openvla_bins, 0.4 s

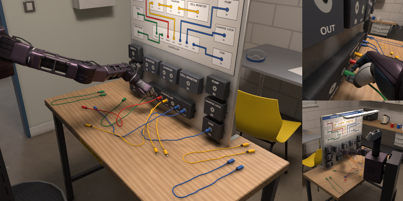R 8 -32 1543, 44 56 70, 65 34 -68, 2, tips 13 29 104, 13 49 106, 6 38 52, -8 36 47, -18 35 43. Base. Camera 1568, 0 -89 -45

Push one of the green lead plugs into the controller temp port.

123 134 124 127 141 134 24 125 107 136 124 151 138 128 128 128 128 128 128 128 128 128 128 128 128
